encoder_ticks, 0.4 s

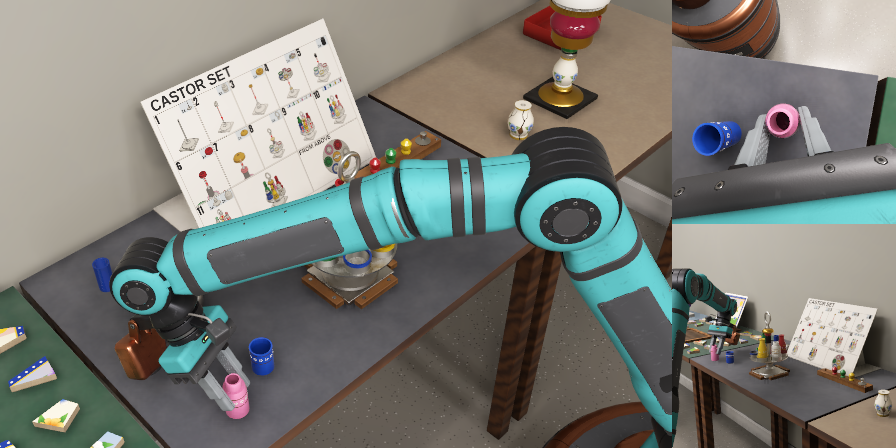R joints -62 26 85 10 96 20, 374 666 44, -37 -31 -87, -64 77 0, 35. Camera -358 830 1009, 68 -31 -66, -43 -90 -2
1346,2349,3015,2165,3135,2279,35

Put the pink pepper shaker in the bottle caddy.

1344,2343,2996,2166,3161,2283,28
